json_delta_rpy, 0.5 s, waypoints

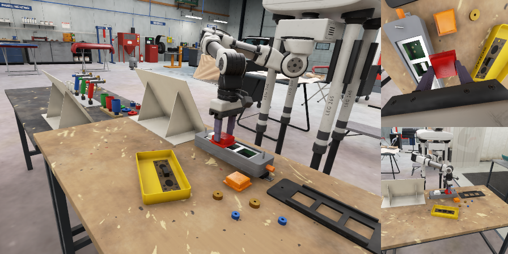R 686 34 128, 1 0 -100, 100 2 1, 51. Base. Camera 1222 463 407, -63 -69 -36, -75 65 6

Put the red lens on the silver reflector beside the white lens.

{"arm": {"position": {"x": -81.2, "y": -25.6, "z": -17.5}, "rotation": {"roll": -0.1, "pitch": 0.2, "yaw": 0.1}, "grip": 0.41}, "base": {"forward": 0.0, "left": -0.1, "turn_left": 0.0}}
